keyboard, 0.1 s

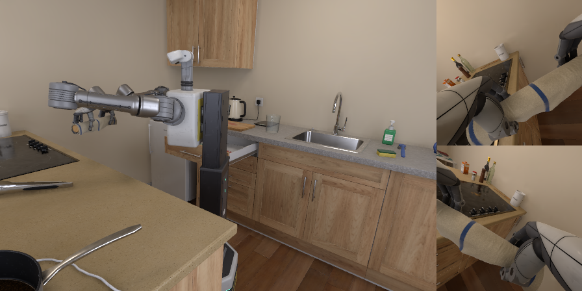R -695 346 1611, -9 99 -11, -97 -7 22, 29, tips 15 26 134, 25 72 136, 6 70 135, -11 72 131. L -736 347 1440, -3 99 14, 97 6 -23, 30, tips 15 -27 134, 25 -73 135, 7 -72 135, -11 -73 132. Base. Camera 1400, 1 28 96, 100 -4 0

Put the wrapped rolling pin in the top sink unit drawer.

R> x14 L> x15 B 1 -1 -0.3
